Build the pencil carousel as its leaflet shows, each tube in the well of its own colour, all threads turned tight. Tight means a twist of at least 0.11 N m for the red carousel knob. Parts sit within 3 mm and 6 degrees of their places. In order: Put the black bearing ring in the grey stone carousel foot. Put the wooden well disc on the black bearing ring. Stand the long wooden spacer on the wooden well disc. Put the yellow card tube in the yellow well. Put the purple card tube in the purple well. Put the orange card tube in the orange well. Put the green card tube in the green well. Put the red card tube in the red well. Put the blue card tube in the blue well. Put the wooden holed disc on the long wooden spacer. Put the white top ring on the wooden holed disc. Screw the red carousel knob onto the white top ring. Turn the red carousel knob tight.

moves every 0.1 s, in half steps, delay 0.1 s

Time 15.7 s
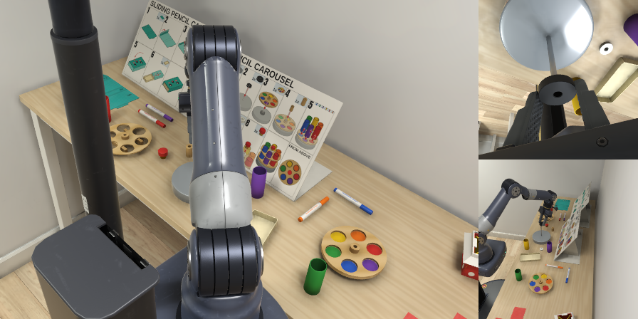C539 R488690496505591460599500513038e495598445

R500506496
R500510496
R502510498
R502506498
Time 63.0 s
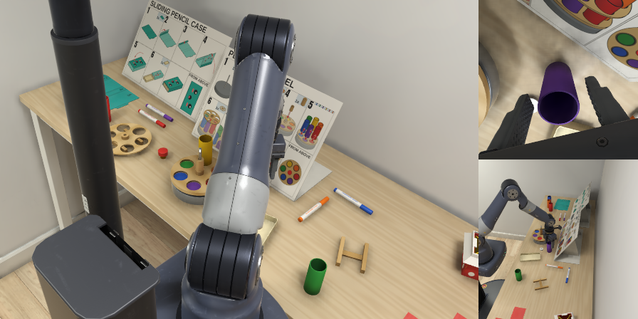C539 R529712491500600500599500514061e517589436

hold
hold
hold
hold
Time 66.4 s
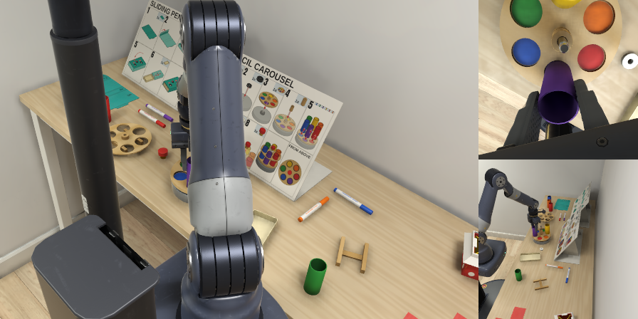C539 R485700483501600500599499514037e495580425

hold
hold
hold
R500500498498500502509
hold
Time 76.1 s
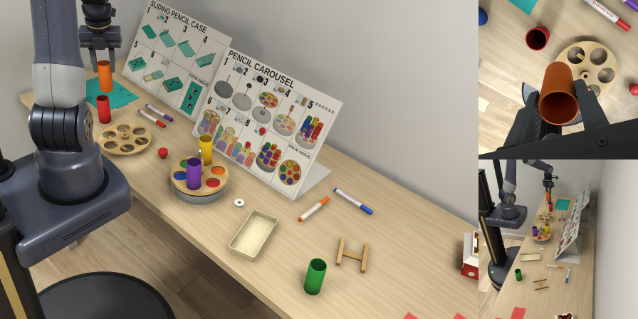C539 R417674555500600500600500505038e415566486

R566494455500538500500
R564494455500538498500
R562494457498538498500
R562494457498538500500
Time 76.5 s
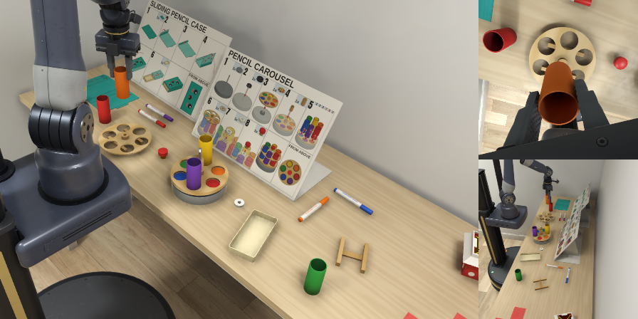C539 R429673547500600500598500479038e417565480

R562494459500538500500
R562494457500538498500
R560496459500538498500
R560496459500538500500
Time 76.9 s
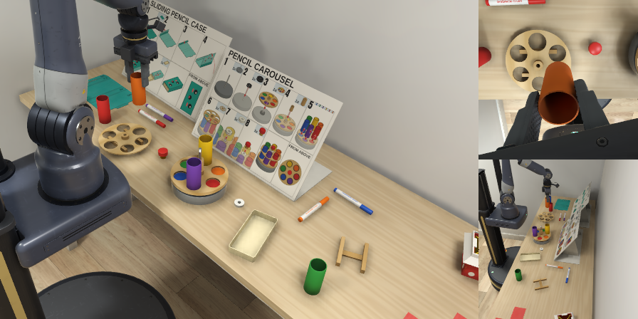C539 R443672538500600500588500452038e419564474

R562494459500538500500
R562494457498538500500
R562494457498538498500
R562494457500538498500
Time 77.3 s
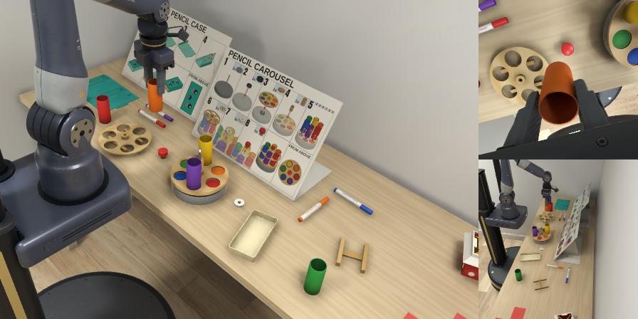C539 R456671529499600499570500429038e420564471

R562494457500538500500
R566494455500538500500
R568494455498538500500
R568494455498538498500
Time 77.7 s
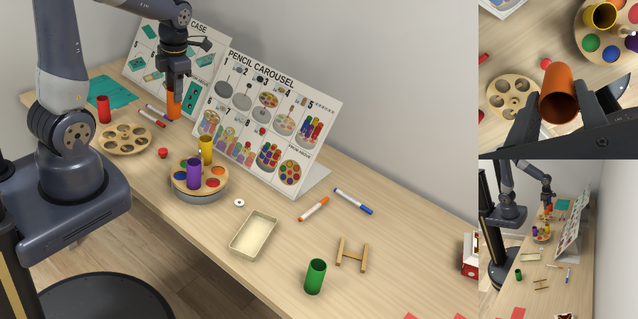C539 R470670519499600500547500412038e422564469

R570494453500538498500
R574494449500538498500
R576498447498538500500
R578506447498538500500
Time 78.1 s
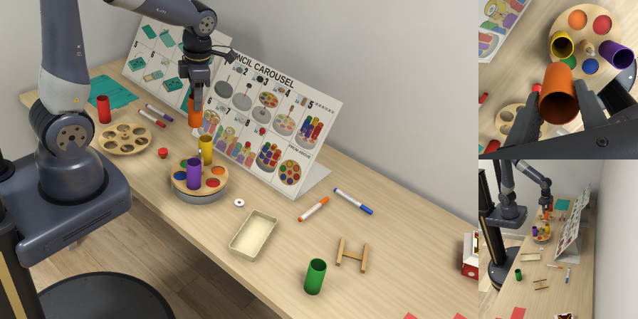C539 R486669509499600500520500402038e427564469

R568534455500532500500
R554566464500526498500
R533586479500520498500
R514588491500514500500
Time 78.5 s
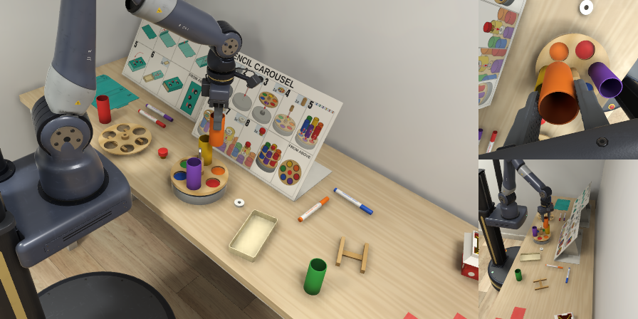C539 R500679500499600500497500400038e438567472

R504572496
R498546498
R498522500500500498500
hold
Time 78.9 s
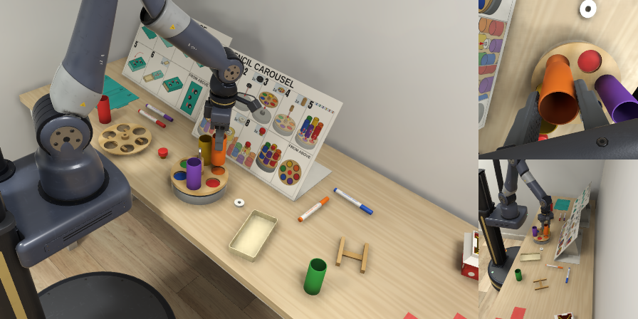C539 R501693499499600500492500400038e449571476

hold
hold
R500508498
R500518496
R502522496
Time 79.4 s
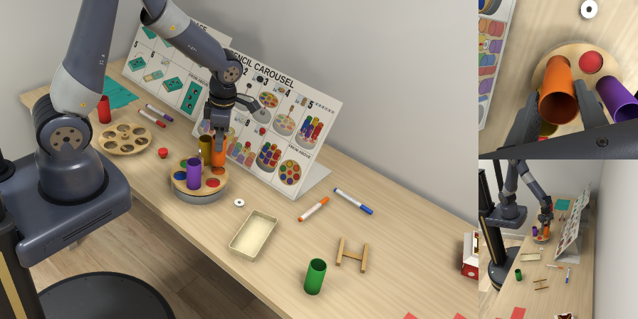C539 R501694499499600500492500400038e450572476

R500520498
R500512500
R500504500
hold
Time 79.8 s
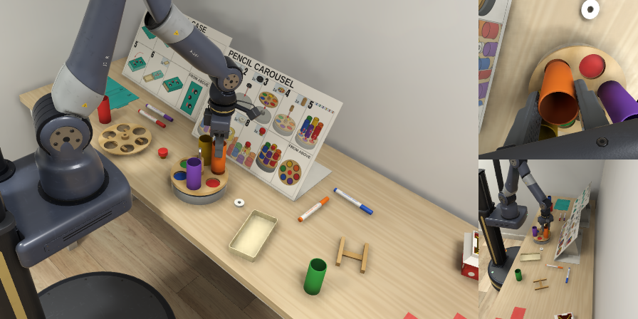C539 R501698499499600500492500400038e453573477

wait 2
R498502500
R498508500
R500510500
R500510500
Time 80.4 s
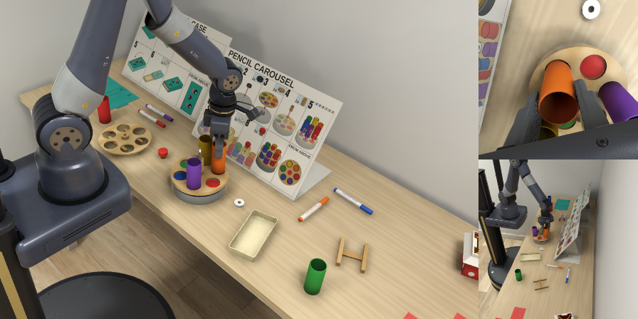C539 R501699499499600500492500400038e454574478

R500510500
R498510498
hold
hold
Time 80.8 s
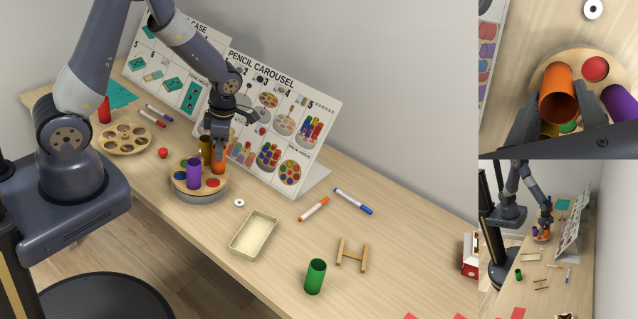C539 R501701499499600500492500400038e455575479

hold
R500500500
R500500500500500500509
hold
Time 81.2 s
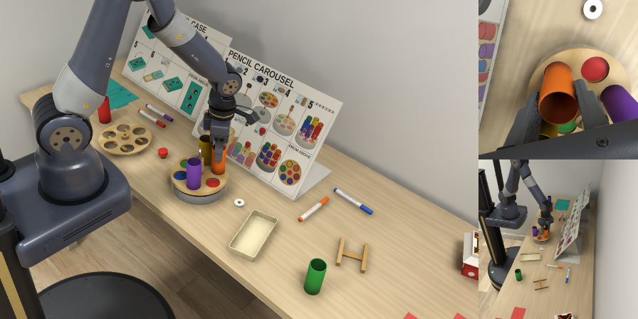C539 R501701499499600500492500400039e455575479

hold
hold
hold
hold
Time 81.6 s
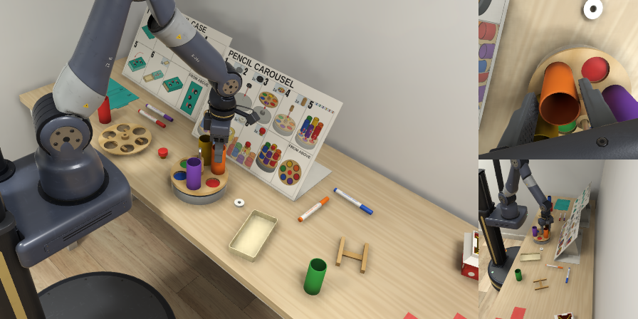C539 R501701499499600500492500400047e455575479

hold
R500480498
R502458494
R513442477
R528440455
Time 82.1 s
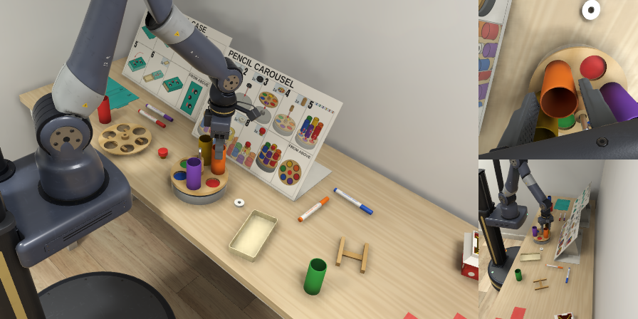C539 R501697499499600500492500400047e452573477

R543454432
R554476416
R560494409
R560504409
